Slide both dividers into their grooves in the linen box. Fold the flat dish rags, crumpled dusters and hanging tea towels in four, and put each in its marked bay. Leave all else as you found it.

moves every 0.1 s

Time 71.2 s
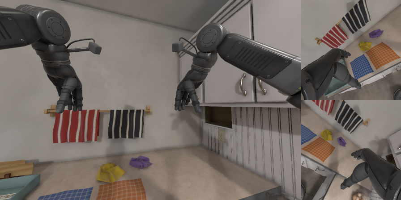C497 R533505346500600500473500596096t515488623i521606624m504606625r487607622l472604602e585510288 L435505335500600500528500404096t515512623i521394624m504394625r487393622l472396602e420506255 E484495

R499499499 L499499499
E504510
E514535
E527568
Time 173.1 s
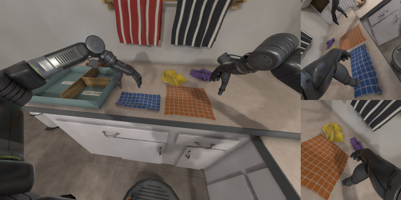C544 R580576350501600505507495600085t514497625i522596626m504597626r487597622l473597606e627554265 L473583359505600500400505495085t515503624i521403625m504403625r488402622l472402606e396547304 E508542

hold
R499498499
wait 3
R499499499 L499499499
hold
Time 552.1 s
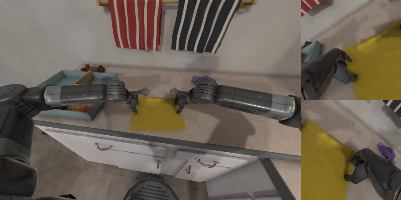C544 R538608344486599500500500600028t515517624i516577625m506544574r490540565l478539559e615557283 L481608345515599499499500400029t515484624i515423625m507456574r490460566l479461559e396559305 E508542

Rt501521496i502480496m500500497l501501497 Lt501478496i502521496m500500497l501500497
Rt501515497i502485497m500500497r500500497 L500502499t501483497i502515497m500500497r500500497l501499497
Rt500505500i500495500m500500497r500500497l501501498 Lt500494499i500505499m500500497r500500497
R501501499t499498502i499502502m500500497l500500498 L500501499t499501501i499499501m500500497l500500498
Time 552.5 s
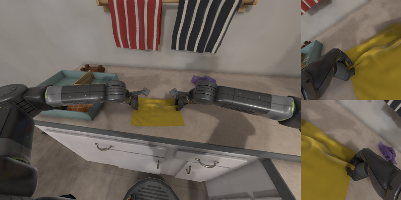C544 R538608343486599499500501600000t517538621i517557622m506544569r490540562l479540556e615557282 L481608344514599498499499400000t517462621i517444622m507456570r491460562l479460555e396559305 E508542

R500501499t499496502i499504502m500500497r500500497l500500498 Lt499505502i499496502m500500497r500500497l500500498
R500502499t499496502i499504502m500500497l500500498 L500502499i499495502m500500497l500500498
R500503499t499496502r500501498l500501499 Lt499505502i499496502r499499498l500499499
Rt499496502i499504502m499500500r500502500 L500503499t499505502i499496502
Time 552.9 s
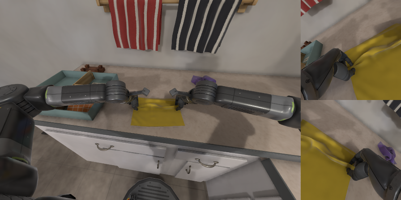C544 R537608344486599500500500600000t516537622i516558623m507544566r490540559l479540553e615557283 L481608345514599499499499400001t516464622i516442623m507456566r490460559l479460553e396559305 E508542

Rm500500502r500501501l500500501 Li499496502m500500502r499499501l500500501
Rt499495501i499504501 Lt499505502i499495502r500499501
Rt500491501i499508501m500499503r500499504l501499502 Lt499508502i499492502m500501503r500500502l501501502
R501503500t500487502i499511502m500498504r500499505l501498503 Lt499511502i499489502m499502504r500500502l501502503
Rt499487502i499512502m500498504l501498503 L500503499t499512501i499488501m499502504l501502503
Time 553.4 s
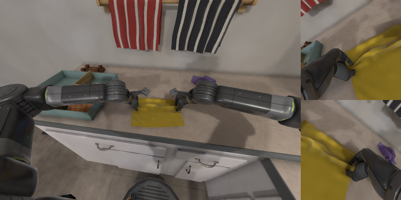C544 R537608344486599500500500600009t516529623i516564625m506542570r490540563l479539556e615557283 L482608345514599499499499400008t515470623i516437625m506458570r490460562l479461556e396559305 E508542

Rt499488501i499511501m500499503l500499503 Lt500512501i499488501r500500502
Rt499490501i499510501m500500502r500500502 Lt500510501i499489501m500500502r500500502l500500502
Rt499492501i499509501 L500503500t500508501i499491501r500500502
R501503499t499494501m500501501l500501501 Lm500499501r500500502
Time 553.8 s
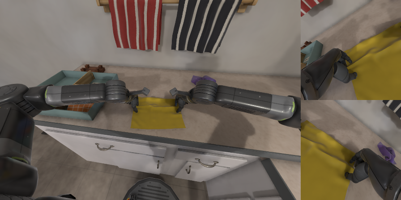C544 R538608344486599500500500600022t515521624i515573625m506542573r490540566l479538559e615557283 L482608345514599499499499400022t515480624i515427625m506458573r490460564l479462558e396559305 E508542

Rt500503500i500499500m500502502 Lt500496500i500501500m500498502r500500502l500499501
Rt500514498i501488498m500501499r500500498l500501499 L499503499t500486498i501511498m500499499r500500499l500499500
Rt501522495i502480495m500500497r500500497l501500497 Lt501478495i502519496m500500497r500500497l501499498
Rt502522494i503479494l501500497 Lt501478494i502520495
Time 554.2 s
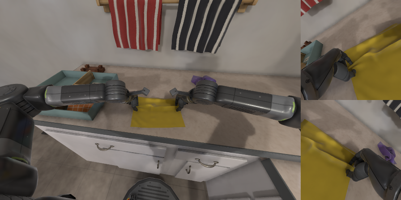C544 R538608343486599499500501600001t516535622i516559623m507543571r490540564l479539557e615557282 L481608344514599499499499400001t516465622i517440623m506457571r490460563l479461558e396559305 E508542

Rt501516495i502485495m500500497r500500497 Lt501484495i502514496m500500497r500500497l501499497
Rt501507499i501494499m500500497r500500497l501500498 Lt501492498m500500497r500500497
R500500499t500503500i500498500m500500497l500500498 L501500499t500496500i500503500m500500497l500500498
R500501499t500500501i500500501m500500497r500500497l500500498 L501501499t500499501i500500501m500500497r500500497l500500498
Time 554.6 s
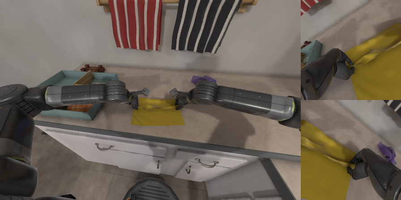C544 R538608344486599499500501600000t516540621i517556622m507543568r491540561l479539555e615557282 L481608344514599499499499400000t516460621i517444622m506457568r490460560l479460555e396559305 E508542

R500502499t499499501i499501501m500500497l500500498 L501502499t499502501i499499501m500500497l500500498
R500503499t499497502i499503502m500500497r500501497l500501498 Lt499502501i499498501m500500497r500499498l500499498
Rt499496502m500501498r499501499l500501499 L500503499t499504502i499497502m500499498
Ri499504502m500501500r499502500l500501500 Lt499504502i499496502m500499500r500499500l500499500
Rt499495501m500500501 Lt499505502m500499501r500499501l500500501
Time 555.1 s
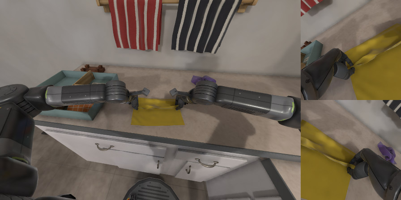C544 R538608344486599500500500600000t516540622i516556624m507544565r490541559l479540553e615557283 L481608345514599499499499400000t516461622i516443624m506456565r490459558l478459553e396560305 E508542

Rt500493502i499505502m500500505r500500502l500500502 Lt500506502i499494502m500500502r500500503l500500502
R500503500t500491502i499507502r500499506l500499505 Lt500509502i499493502m500500507r500501503l500500503
Rt500491502i499508502m500499505 L500503500m500500505r500503504l501502505
Rt499491502i498508502m500499504l500500503 Lt499509502i499493502m500500503r500502504
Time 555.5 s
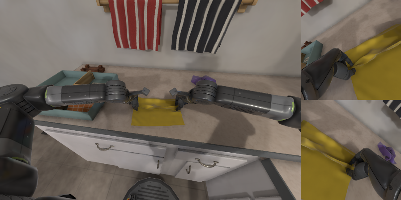C544 R537608344486599500500500600003t516534623i516559625m507543570r490540564l478539558e615557283 L481608345514599499499499400003t516466623i516440624m506456570r490461562l479460557e396559305 E508542

Rt499492501i499508501r500500502l500500502 L500503499t499509501i499493501m500500502
R501503499t499497501i499503501m499500502r500500502 L500503499t499503501i499497501m500501503r500499503l500500502
Rm499501502 Lt499502501r500499501
Rl501500501 Lm500500502r500499502
Rt500507498i501493498m500501500r500500499l501500500 Lt501492498i501506498m500499500r500499500l500500499
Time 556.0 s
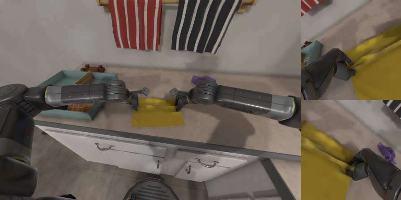C544 R537608344486599500500500600006t516531624i515562625m506543573r490540566l478539559e615557283 L482608345514599499499499400006t515469624i516439625m507457573r491460565l479461560e396559305 E508542

Rt501516495i502485495m500500497r500500497l501500497 L499503500t501484495i502515495m500500498r500500497l500500497
Rt502521493i504481493l501500497 Lt502479492i503519492m500500497l501500497
Rt501515495i502487495m500500497r500500497 L500501500t501485494i502514494m500500497
Ri502488495m500500497r500500497l501500498 Lt501486495i502512495m500500497r500500497l501499498
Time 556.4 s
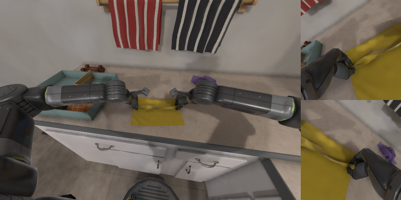C544 R538608344486599500500501600000t517540622i518554623m506543571r490540563l479539557e615557282 L481608344514599498499499400000t516461622i517446623m507457571r491460563l479461557e396559305 E508542

Rt500514495i501487495m500500497l500500498 L500502499m500500497l500500498
Rt501514495m500500497r500500497l500500498 Lt501485495i502513495m500500497r500500497l500500498
R501503500i502486494m500500497r500500497l500500498 Lm500500497r499500497l500500498
Rt502515494i503485494m500500497l500501498 L500503500m500500497l500499498
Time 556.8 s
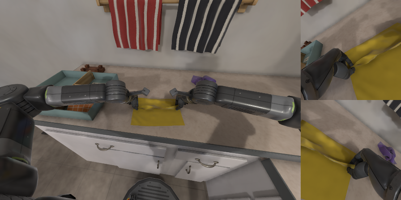C544 R538608344486599500500500600000t516540622i516554623m506544567r490540560l479539554e615557283 L481608344514599499499499400000t516461622i516445623m507457567r491460560l479461554e396559305 E508542

Rm500500497r500501497l500501498 Lt501485494i503515494m500500497r500499498l500499498
Rm500500497l500501498 Lt501484494m500500497r500499498l500499498
R500503499m500501498 Lm500499498
Rt500516494r500501499l500501499 Lr500499499
